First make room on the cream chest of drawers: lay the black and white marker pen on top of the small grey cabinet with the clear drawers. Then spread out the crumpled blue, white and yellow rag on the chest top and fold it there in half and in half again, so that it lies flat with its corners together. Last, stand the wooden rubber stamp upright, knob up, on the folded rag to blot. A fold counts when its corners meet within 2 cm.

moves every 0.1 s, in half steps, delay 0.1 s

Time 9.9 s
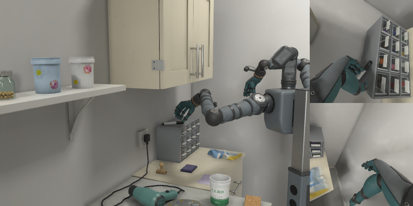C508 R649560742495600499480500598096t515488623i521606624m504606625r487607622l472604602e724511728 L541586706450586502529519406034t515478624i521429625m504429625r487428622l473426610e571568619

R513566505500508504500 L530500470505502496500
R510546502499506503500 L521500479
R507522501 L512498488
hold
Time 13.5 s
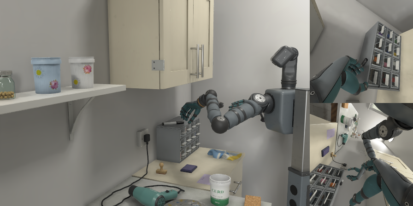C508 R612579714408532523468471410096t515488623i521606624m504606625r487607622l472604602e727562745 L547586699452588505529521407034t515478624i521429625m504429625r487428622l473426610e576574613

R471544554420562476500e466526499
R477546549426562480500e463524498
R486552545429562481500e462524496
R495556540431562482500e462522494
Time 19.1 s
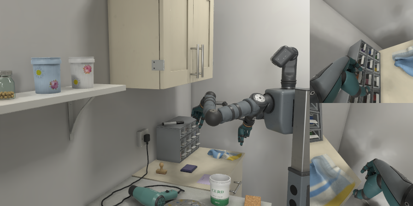C508 R633629732488599501509500600034t514512625i515579626m506544574r490540566l479539560e696583736 L566597715477597509508511401033t515488624i515423625m506456575r490460566l479461560e569566622

R502504495500502500500t500499500i500497500m501500500r500501500l500500499 L548558563492528479500t500498500i500501500
R499504494t500503500i500497500m500500501 L545564567493528481500t500496500
R499504494t500501500m500500501r500500501l500500501 L543568566493528481500m500500501e480466596
R500506496500502500500t500502500 L540568565492528484500t500494499i500506499m500500501e489486601
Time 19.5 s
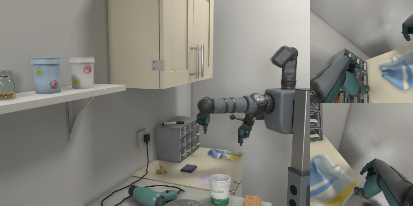C508 R632630731488599501510500599028t515516625i515574625m506544574r490541566l479539559e696584736 L578610729494600505488504401030t515485624i515425625m506456574r490460566l479461560e563554638

R500510496 L540572565492528484500t501484498i502517497m500500498r500499498l500499498e497500610
R500518496 L534574557495524485500t500499500i500499500m501500500r500500501l501500500e505510598
R502528495 L527580542497518488500m500500501r500500501e509526582
R502530495 L518570524499510494500m500500501l500500501
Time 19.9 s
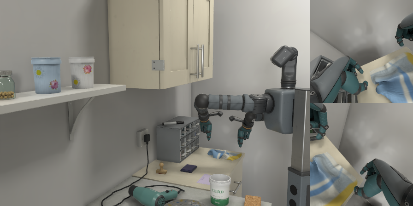C508 R632632731488599501511500599026t515518624i515575626m506544574r490540566l478539560e695585735 L586626742507600498469500405014t516474623i516435624m506456573r490460565l479461559e563553660

R500526496500500500500 L510552511
R503516496 L505528502502502499500
L504510498
hold
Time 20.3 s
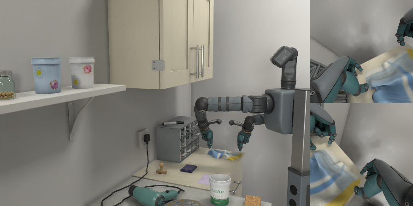C508 R632638730488599501511500599026t515518624i515575626m506544574r490540566l478539560e695588733 L589638746511599496464500407026t515481624i515425625m506456574r490460566l478461560e564559668

R502500499
hold
hold
Le500518496
Le500532491
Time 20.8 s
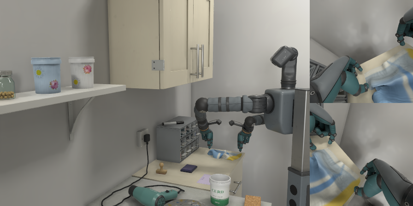C508 R632638730488599501511500599026t515518624i515575626m506544574r490540566l478539560e695588733 L589638746511599497464501407026t515481624i515425625m506456574r490460566l478461560e564559668

Le501534488
Le502532490
L504500498e503530492
Le505532496
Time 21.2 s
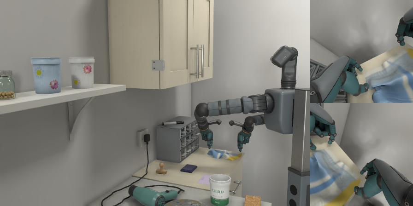C508 R632638730488599501511500599026t515518624i515575626m506544574r490540566l478539560e695588733 L589638746511599497464501407026t515481624i515425625m506456574r490460566l478461560e564566665

Le505532493
Le506532495
Le507532497
Le508532494
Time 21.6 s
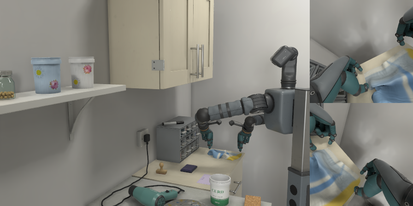C508 R632638730488599501511500599026t515518624i515575626m506544574r490540566l478539560e695587733 L589638746510599497464501407026t515481624i515425625m506456574r490460566l478461560e565572663

Le510534497
Le512534497
Le513536498
Le515538499
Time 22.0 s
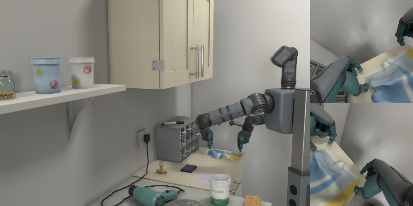C508 R632638730488599501511500599026t515518624i515575626m506544574r490540566l478539560e695587733 L589638746511599497464501407026t515481624i515425625m506456574r490460566l478461560e567579661

Le518540500
Le521540501
Le521540503
Le524540504
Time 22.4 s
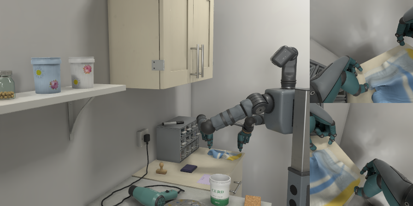C508 R632638730488599501511500599026t515518624i515575626m506544574r490540566l478539560e695587733 L589638746510599497464501407026t515481624i515425625m506456574r490460566l478461560e570587660

Le528542507
Le531544509
Le528536511
hold
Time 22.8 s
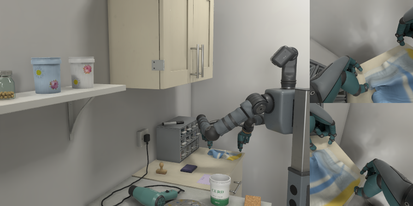C508 R632638730488599501511500599026t515518624i515575626m506544574r490540566l478539560e695588733 L589638746511599497464501407026t515481624i515425625m506456574r490460566l478461560e576596660

hold
hold
R503518501t500503500i500496500 L502516499499504503500t500496500i500503500
R503536501500502500500t500505500i500495500e500508496 L500536500499508503500t500494500i500504500
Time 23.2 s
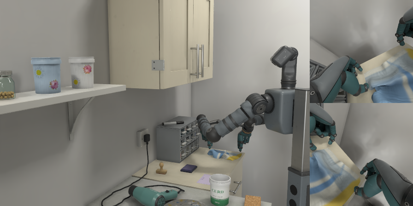C508 R632638730488599501511500599026t515518624i515575626m506544574r490540566l478539560e695588733 L589638746510599497464501407026t515481624i515425625m506456574r490460566l478461560e578598661

R504538500t500505500i500494500 L502540499i500504500
R502530499t500505500i500494500 L502532499500504500500t500496500i500504500
R504518498501500502500t500505500i500494500 L504516498t500496500i500504500
Ri500495500 L503510496i499504500
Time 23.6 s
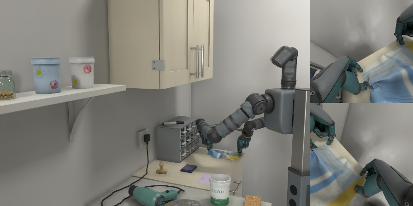C508 R632645730488599502512500599018t515524625i515569626m506544574r490540566l478539560e695590732 L588645746509599496460500409018t516476624i515429625m506457574r490460566l478461560e579600662

Rt500505500i500494500 Li500504500
R503510501t499505500i500494500 Lt500496500i500505500
Rt499505500i500494500 Li500505500
Rt499505500i500494500 Lt499496500i500505500
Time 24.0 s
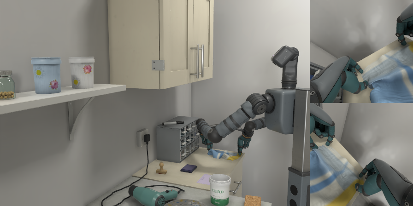C508 R632645730487599502512500599010t516527625i515562626m506544574r490540566l478539560e695590732 L588645746509600496460500409013t516473624i515434625m506457574r490460566l478461560e580600662

Rt500506500i501494500 Lt499496500i500505500
Rt500506500i501493500 Lt499496500i500505500
Rt500506500i501493500 Lt499496500i500505500
Rt499506499i501493499 Lt500495500i501505500
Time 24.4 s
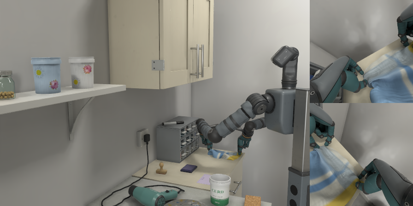C508 R631645730487599502512500599002t516533625i516555626m506544574r490540566l478539560e695590732 L588645746509600496460500409007t515470624i515439626m506457574r490460566l478461560e580600662

Rt499506499i501493498 Lt500495500i501505500
Rt499502499i500497499 Lt500495500i501505500
Rt499506498i501494498m500500499r500500499l501500499 Lt499495500i500505500
Rt500510497i502489496m500500497r500500497l501500497 Lt499495500i500505500
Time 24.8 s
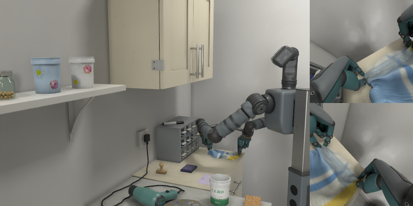C508 R631645730487599501512500599000t516536624i517551626m506544574r490540566l478539560e695590732 L588645746509600496460500409000t516465625i516445626m506457574r490460566l478461560e580600662

Lt500495500i501506499
Rm500500497r500500497 Lt500494500i501506499
Rm500500497r500500497l501500497 Lt500497499
Rm500500497 Lt500492497i501509497m500500499r500500498l501500499
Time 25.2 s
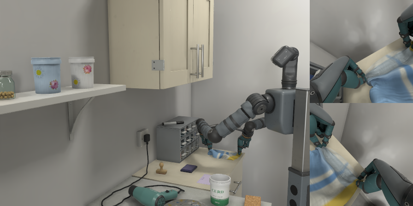C508 R631645730487599502512500599000t516536624i517551625m506544571r490540563l479539557e695590732 L588645746509600496460500409000t515462625i517448626m506457574r490460566l478461560e580600662

Rm500500497r500500497 Lt501489496i502513496m500500497r500500497l501500497
Rm500500497r500500497l500500498
Rm500500497l500500498 Lm500500497r500500497
Rm500500497r500501497l500500498 Lt500487496m500500497r500500497l501500498
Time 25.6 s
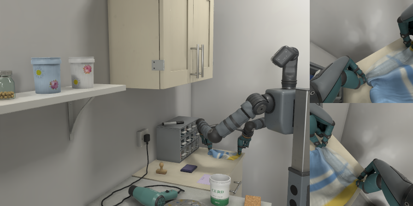C508 R631645730487599502512500599000t516536624i517551625m506544567r490540559l479539554e695590732 L588645746509600496460500409000t516463625i517449625m506457571r490460563l479461557e580600663

Rm500500497l500501498 Li502512496m500500497l501500498
Lm500500497r500500497l500500498
Rm500501498r500501499 Lm500500497l500500498
Rl500501499 Lm500500497r500499497l500500498
